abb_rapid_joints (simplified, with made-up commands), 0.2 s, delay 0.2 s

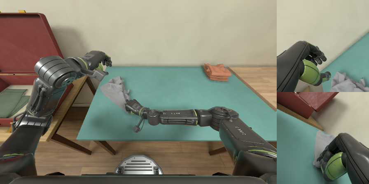R joints 56 30 -97 107 -18 -33 82, 438 80 813, 35 42 -84, 54 64 54, 0, tips 21 44 80, 19 39 121, 6 43 75, -10 41 66, -22 39 60. L joints 51 38 -26 136 34 -90 40, 484 151 1108, 51 -13 -85, -82 21 -53, 29, tips 15 -25 125, 21 -69 125, 4 -69 125, -12 -69 121, -28 -71 109. Torso joints 397. Base. Head 0 48. Camera 102 2 1364, 67 0 -74, 0 -100 0
T_ROB_R: MoveAbsJ [56.2,29.6,-97.1,107.4,-18.2,-33.4,82.0], v10, fine, tool0;
T_ROB_R: g_MoveTo 0.0;
T_ROB_R: Set_thumb [21.4,44.1,80.2];
T_ROB_R: Set_index [19.2,38.9,120.6];
T_ROB_R: Set_middle [5.9,43.3,74.7];
T_ROB_R: Set_ring [-10.2,40.5,66.5];
T_ROB_R: Set_little [-22.4,38.5,59.6];
T_ROB_L: MoveAbsJ [50.8,38.5,-26.2,135.7,33.7,-89.9,39.6], v10, fine, tool0;
T_ROB_L: g_MoveTo 28.6;
T_ROB_L: Set_thumb [14.9,-25.3,124.6];
T_ROB_L: Set_index [21.0,-69.1,124.9];
T_ROB_L: Set_middle [4.0,-68.7,125.1];
T_ROB_L: Set_ring [-12.1,-69.1,121.2];
T_ROB_L: Set_little [-27.9,-70.8,109.2];
Set_torso [397.3];
Set_base [0.0,0.0,0.0];
Set_head [0.1,47.9];

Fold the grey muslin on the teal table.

T_ROB_R: MoveAbsJ [55.7,30.2,-96.9,107.7,-18.9,-33.2,82.1], v300, fine, tool0;
T_ROB_R: Set_thumb [21.6,44.4,80.5];
T_ROB_R: Set_index [19.2,36.9,119.6];
T_ROB_R: Set_middle [5.8,43.3,74.6];
T_ROB_R: Set_ring [-10.2,40.5,66.4];
T_ROB_R: Set_little [-22.4,38.5,59.5];
T_ROB_L: MoveAbsJ [51.5,37.9,-26.8,136.0,33.2,-90.9,40.0], v300, fine, tool0;
T_ROB_L: Set_thumb [14.7,-24.7,124.5];
T_ROB_L: Set_index [20.9,-69.2,125.7];
T_ROB_L: Set_middle [4.1,-68.5,124.8];
T_ROB_L: Set_ring [-12.1,-69.2,121.1];
T_ROB_L: Set_little [-28.0,-70.7,109.3];
Set_base [-23.0,-43.4,-0.1];
